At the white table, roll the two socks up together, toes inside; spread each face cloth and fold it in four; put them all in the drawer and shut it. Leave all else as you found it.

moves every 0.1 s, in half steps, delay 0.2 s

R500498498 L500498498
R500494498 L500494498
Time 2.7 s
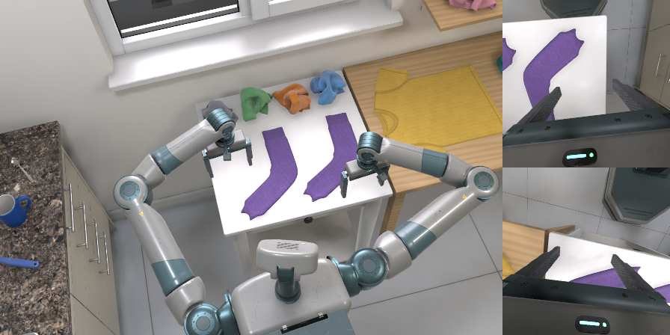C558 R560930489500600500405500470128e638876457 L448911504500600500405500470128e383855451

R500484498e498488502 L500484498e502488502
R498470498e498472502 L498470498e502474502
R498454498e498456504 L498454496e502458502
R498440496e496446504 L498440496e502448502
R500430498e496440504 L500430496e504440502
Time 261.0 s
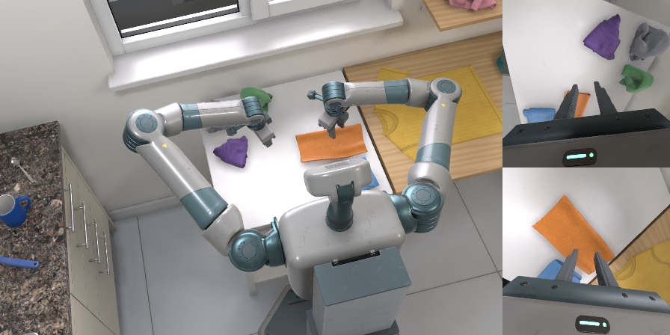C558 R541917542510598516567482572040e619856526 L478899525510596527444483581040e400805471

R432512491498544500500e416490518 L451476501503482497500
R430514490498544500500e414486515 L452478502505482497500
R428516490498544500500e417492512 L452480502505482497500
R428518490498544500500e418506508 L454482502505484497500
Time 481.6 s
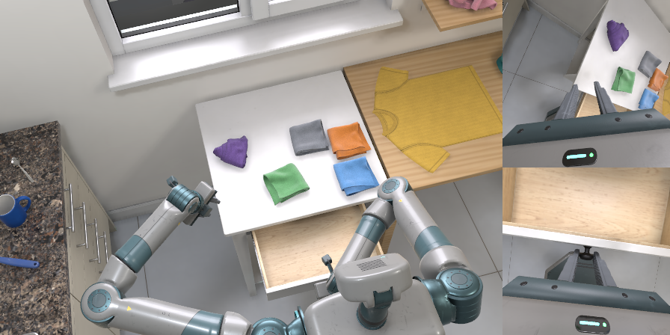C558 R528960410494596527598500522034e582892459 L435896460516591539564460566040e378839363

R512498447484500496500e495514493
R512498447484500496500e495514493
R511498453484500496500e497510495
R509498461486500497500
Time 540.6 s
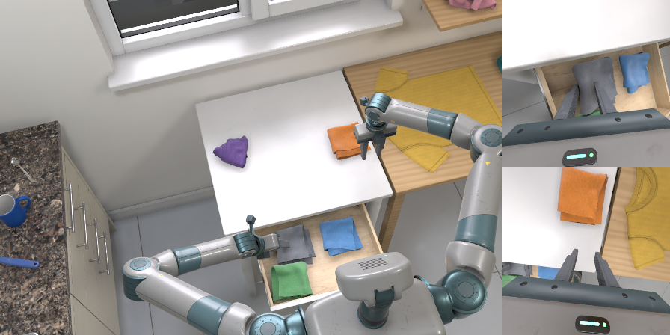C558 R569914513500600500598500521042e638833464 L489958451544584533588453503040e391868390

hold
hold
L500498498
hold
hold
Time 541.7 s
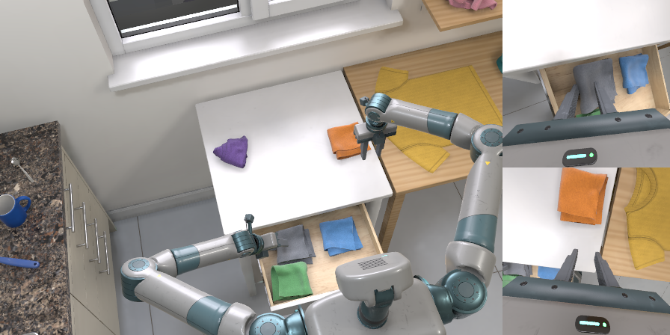C558 R569914513500600500598500521042e638833464 L487956451543584533588453504040e391867389

L476426480497492512500e490444498
L478422481495490513500e492446500
L479422483495490513500e495448503
L479420485493488515500
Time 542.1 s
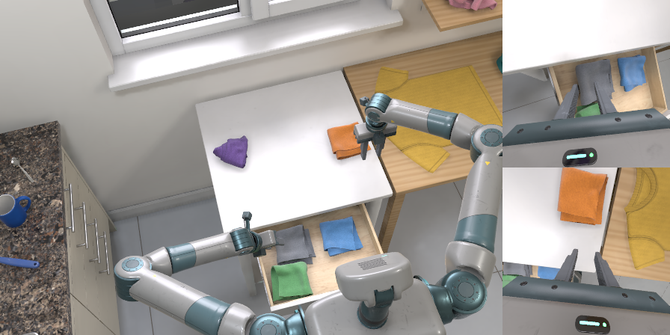C558 R569914513500600500598500521042e638833464 L484946448537587534591459508040e389860388

L474422490493486515500
L470422497492482517500
L462426506492478517500
L460430514494478517500e507444516
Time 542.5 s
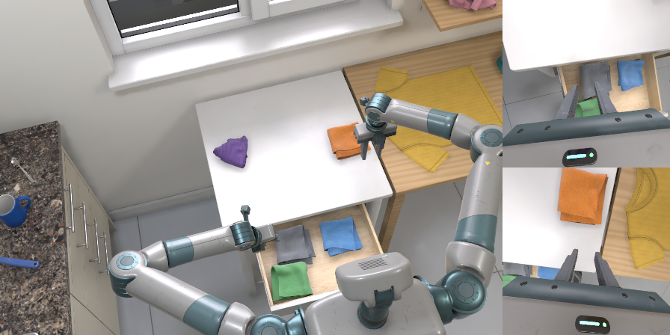C558 R569914513500600500598500521042e638833464 L480933446527591533593466516040e387852388

L462440516495480515500e509448516
L467450517495484511500
L475466513496488509500
L484476509499492506500
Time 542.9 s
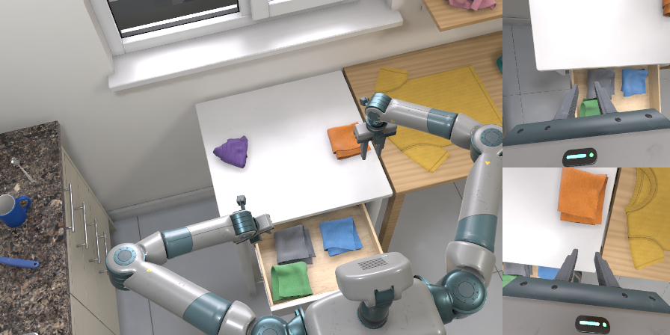C558 R569913513500600500598500522042e638833464 L473922448515593532593475528040e388843389

L491486504
hold
hold
hold
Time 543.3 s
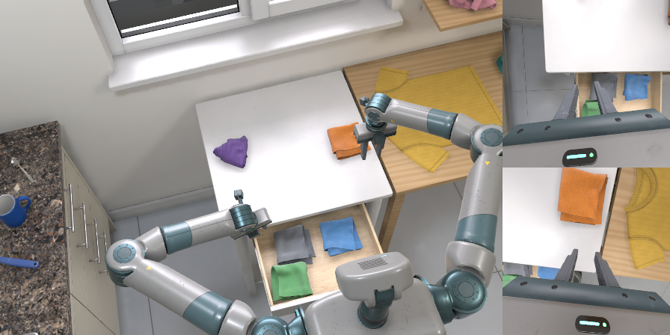C558 R569914513500600500598500522042e638833464 L470919450511594532592479532040e389839390

L507500497498500502536
L518502494
L537504490493502503500
L557506484491504502500
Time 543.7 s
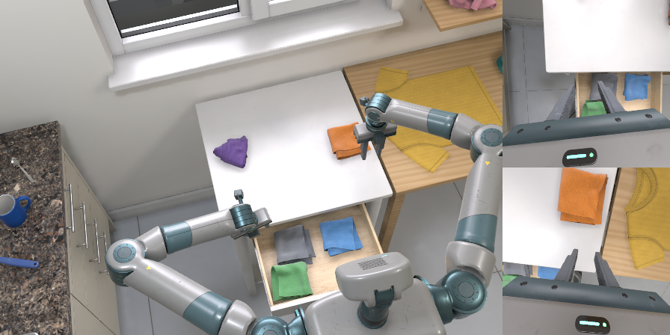C558 R569914513500600500598500522042e638833464 L471919450511594531592479532072e389839390

L583510478487506505500e556496587
L601516472485508505500e579498604
L613520470482510506500e599500617
L619522472482510506500e609500617
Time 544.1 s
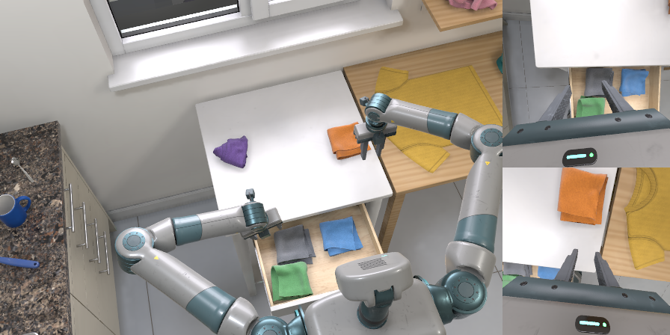C558 R569914513500600500598500521042e638833464 L480920447510596526593482531076e394839399

L619526472484508507500
L619528472484508507500
L617532473486506507500
L616534475487508505500
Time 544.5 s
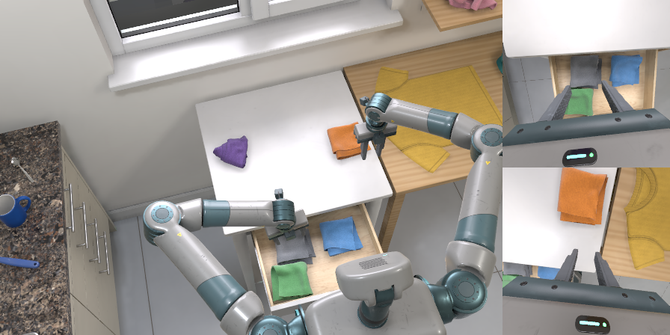C558 R569914513500600500598500521042e638833464 L499924443507598516595489528076e411839418

L616538477487506505500e626532576
L613542480487508505500e627532566
L611550482486508507500
L605556487487508505500
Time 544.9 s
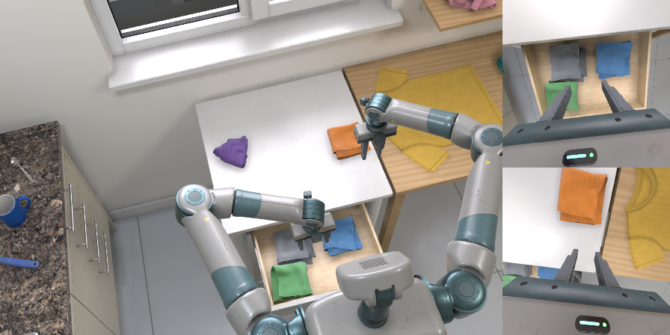C558 R569914513500600500598500521042e638833464 L518930439503600508597495525076e431843432

L600568492487504503500
L591578496488502499500
L574592498490500498500
L555600500493500496500e559578503
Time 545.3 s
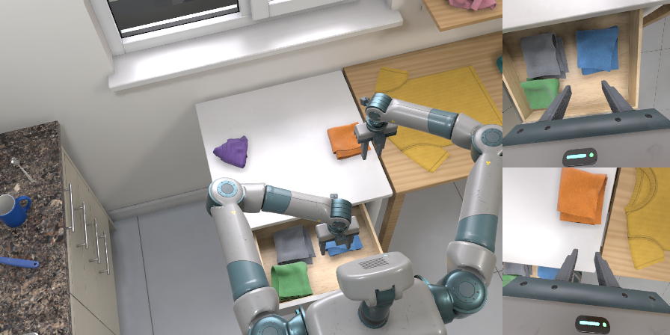C558 R569914513500600500598500522042e638833464 L535940438500600500598500522076e451850441

L533596501
L514584501
L503562503
L500542500
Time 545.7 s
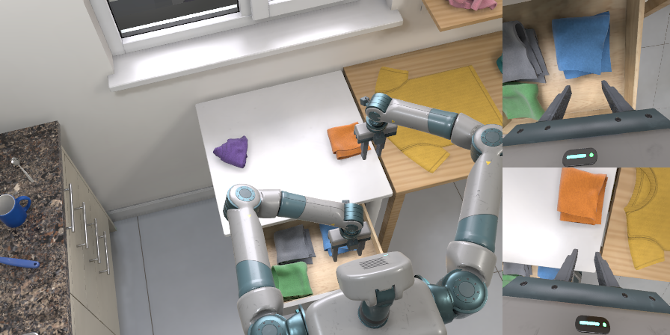C558 R569914513500600500598500521042e638833464 L544956438501600495598501522076e463862442

L498522500
hold
hold
hold
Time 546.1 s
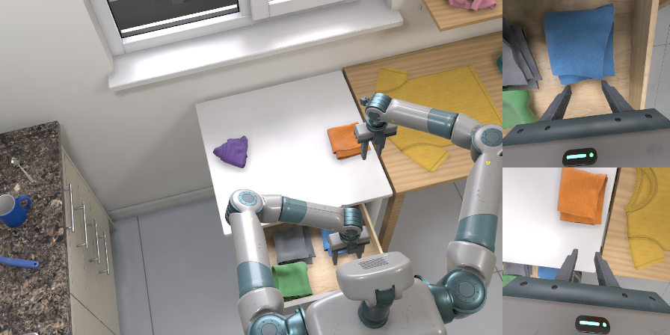C558 R569914513500600500598500522042e638833464 L545963438501600495598500522076e464868441

L500498500
L502498502
L503498507
L502500511
L501500515
L498500518
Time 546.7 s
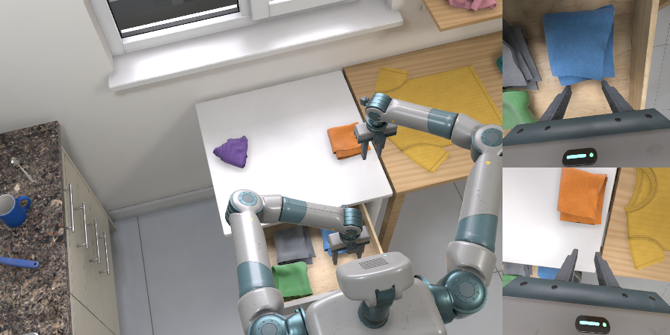C558 R569914513500600500598500521042e638833464 L545963439501600495598500522076e464869441

L498498520
L495498521
L495498523
L493498523
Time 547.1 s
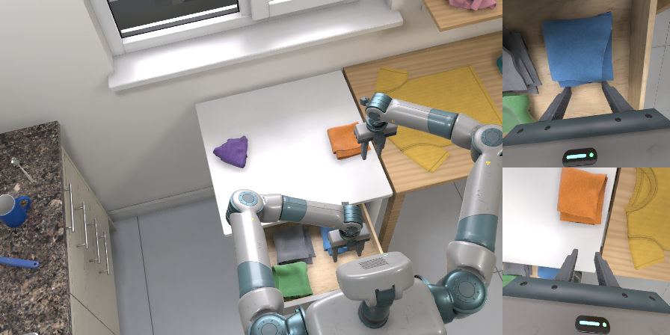C558 R569914513500600500598500521042e638833464 L545963442501600495598500522076e464869441

L493498521
L495498515
L496498509
L497498505
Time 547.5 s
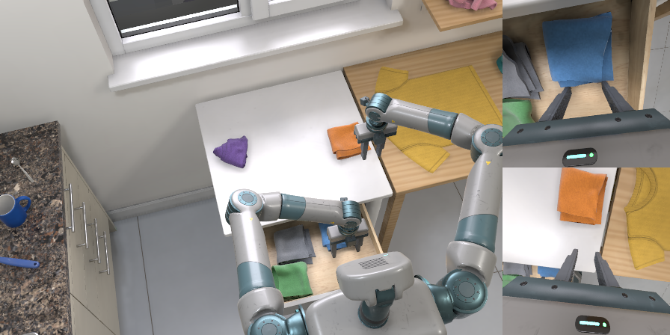C558 R569914513500600500598500521042e638833464 L544963446501600495598500522076e463868441

hold
hold
L498498500
hold
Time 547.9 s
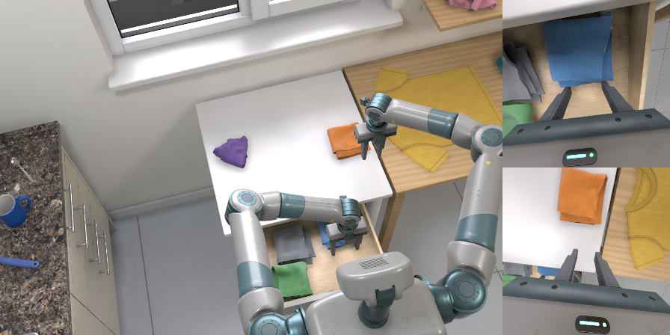C558 R569914513500600500598500522042e638833464 L544963447501600495598500522076e463868441

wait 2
R498498498500500500507 L499490494
L500480490
R498496500 L502460484
R498496500 L499440479
R498496502 L488414481502498500500e484442507
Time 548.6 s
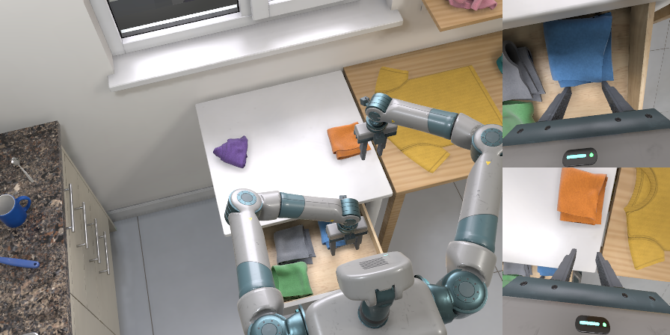C558 R569914513500600500598500521049e638833464 L544962447501600495598500522076e463867441

R497498503 L472392488504496501500e466420505
R495498505 L455382492506494501500
R495498505 L442380495506494501500
R492496506 L427388498505490503500
